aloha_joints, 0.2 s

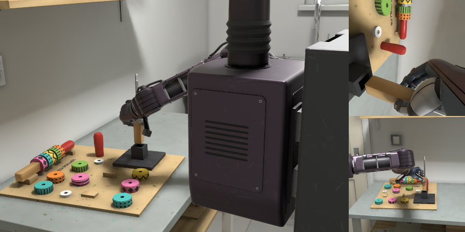R joints 97 62 -121 99 19 -64 38, 570 -420 139, 18 -80 -57, 98 22 0, 19, tips 13 23 104, 20 55 105, 6 55 105, -9 35 47, -18 35 43. Torso joints 663. Base. Camera -188 607 541, 50 -82 -29, -86 -51 -2
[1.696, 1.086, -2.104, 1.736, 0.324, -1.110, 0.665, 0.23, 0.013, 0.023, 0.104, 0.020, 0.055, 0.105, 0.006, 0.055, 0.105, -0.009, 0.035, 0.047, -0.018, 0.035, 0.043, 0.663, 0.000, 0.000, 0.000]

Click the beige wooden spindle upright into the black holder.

[1.673, 1.083, -2.104, 1.727, 0.299, -1.094, 0.682, 0.05, 0.015, 0.043, 0.097, 0.019, 0.044, 0.102, 0.005, 0.045, 0.102, -0.008, 0.035, 0.047, -0.018, 0.034, 0.043, 0.663, 0.000, 0.000, 0.000]
